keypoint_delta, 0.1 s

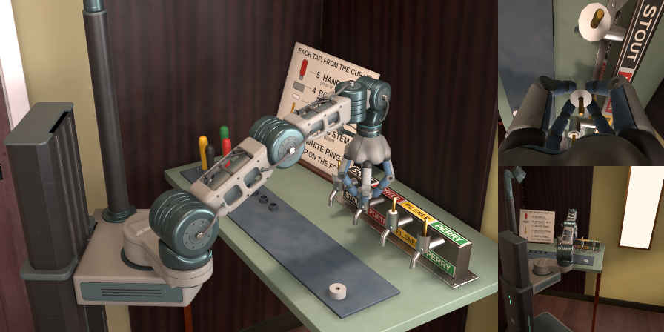R 273 881 1540, 0 100 -1, 99 0 -13, 32, tips 0 -25 157, 25 0 156, 0 26 157, -26 0 157. Base. Camera 1011, -1 46 89, 100 2 0

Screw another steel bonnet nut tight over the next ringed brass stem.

R502498498521500517479500489t500511495i487500494m501484492r515500494 B500500500
